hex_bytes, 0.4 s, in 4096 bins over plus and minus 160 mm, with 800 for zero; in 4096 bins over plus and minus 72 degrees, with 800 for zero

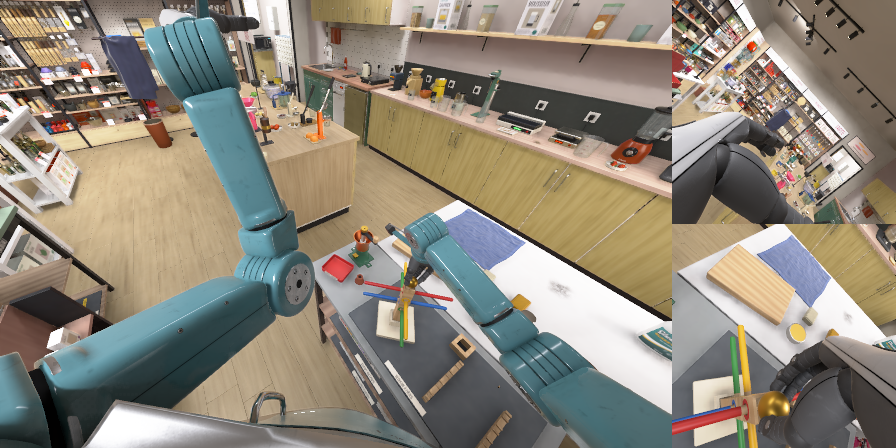R 222 560 354, -25 95 -19, 84 31 45, 25, tips 16 25 124, 25 66 125, 7 66 125. L -194 16 505, 27 -5 96, 96 0 -27, 96, tips 15 12 123, 21 -106 124, 4 -106 125. Base. Camera 852, 0 69 72, 100 0 0

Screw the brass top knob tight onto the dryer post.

8007FC7FE80883C8A3B617D165789281E8D88408098C3848800800800800800800000800800800800800800800800800800800800
